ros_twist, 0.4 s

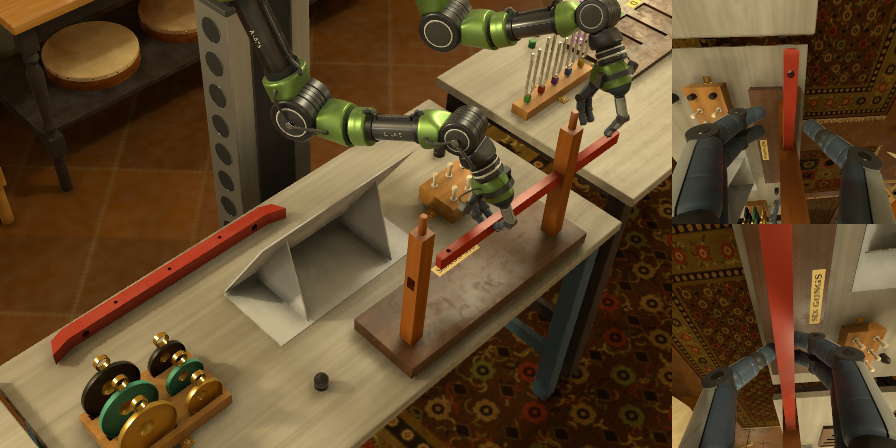R 612 -11 223, 0 18 -98, -100 3 0, 11, tips 0 -14 144, 12 14 146, -12 15 146. L 619 327 285, 5 -13 -99, 99 -15 7, 41, tips 0 30 145, 12 -28 146, -12 -29 147. Base. Camera 1314 -1159 1587, -49 49 -72, 70 71 1

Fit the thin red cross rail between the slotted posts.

right_twist: {linear: {x: 0.000, y: 0.000, z: 0.000}, angular: {x: 0.00, y: 0.00, z: 0.00}}
right_gripper: {position: 0.000}
right_thumb: {thumb_x: 0.000, thumb_y: 0.000, thumb_z: 0.000}
right_index: {index_x: 0.000, index_y: 0.000, index_z: 0.000}
right_middle: {middle_x: 0.000, middle_y: 0.000, middle_z: 0.000}
left_twist: {linear: {x: -0.030, y: -0.030, z: 0.016}, angular: {x: 0.14, y: -0.16, z: -0.26}}
left_gripper: {position: 0.065}
left_thumb: {thumb_x: 0.000, thumb_y: 0.036, thumb_z: 0.001}
left_index: {index_x: 0.000, index_y: -0.037, index_z: 0.000}
left_middle: {middle_x: 0.000, middle_y: -0.035, middle_z: 0.000}
cmd_vel: {linear: {x: 0.000, y: 0.000}, angular: {z: 0.000}}
